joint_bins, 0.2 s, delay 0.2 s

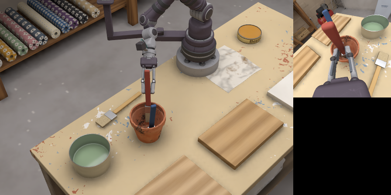R joints 41 35 -25 116 -61 -11 -44, 311 -180 165, 86 0 -51, -1 -100 0, 16. Camera 1229 -109 1102, -68 -6 -73, -5 100 -3

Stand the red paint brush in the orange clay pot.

129 132 128 129 125 125 123 0
